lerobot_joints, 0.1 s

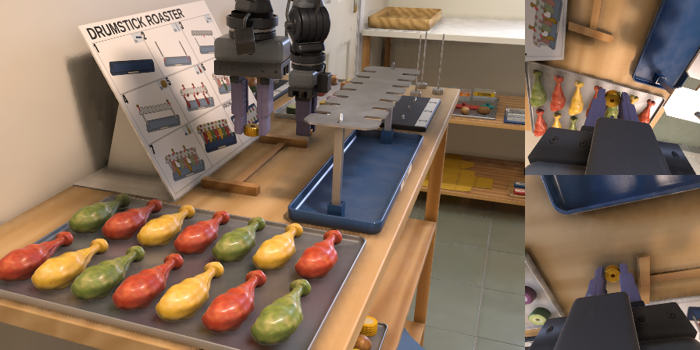R joints 58 19 -112 60 -47 -11 -48, 445 -172 25, 0 0 -100, -1 100 0, 25. L joints 51 41 -84 92 -69 -29 50, 405 215 142, 0 0 -100, -100 -9 0, 24. Torso joints 711. Base. Camera 83 1008 397, 34 -87 -36, -93 -36 0
{"right_j1.pos": 57.5, "right_j2.pos": 19.1, "right_j3.pos": -112.4, "right_j4.pos": 60.3, "right_j5.pos": -46.8, "right_j6.pos": -11.4, "right_j7.pos": -47.6, "right_grip.pos": 26, "left_j1.pos": 51.3, "left_j2.pos": 40.5, "left_j3.pos": -84.4, "left_j4.pos": 92.0, "left_j5.pos": -69.2, "left_j6.pos": -29.1, "left_j7.pos": 49.9, "left_grip.pos": 25, "t1.pos": 711.2, "forward.pos": 0.0, "left.pos": 0.0, "turn_left.pos": 0.0}

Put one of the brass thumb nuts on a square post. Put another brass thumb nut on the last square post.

{"right_j1.pos": 62.8, "right_j2.pos": 21.9, "right_j3.pos": -113.9, "right_j4.pos": 68.2, "right_j5.pos": -49.5, "right_j6.pos": -11.6, "right_j7.pos": -52.8, "right_grip.pos": 0, "left_j1.pos": 51.8, "left_j2.pos": 41.5, "left_j3.pos": -81.8, "left_j4.pos": 94.8, "left_j5.pos": -73.2, "left_j6.pos": -29.1, "left_j7.pos": 60.6, "left_grip.pos": 0, "t1.pos": 711.3, "forward.pos": -0.1, "left.pos": 0.1, "turn_left.pos": 0.0}
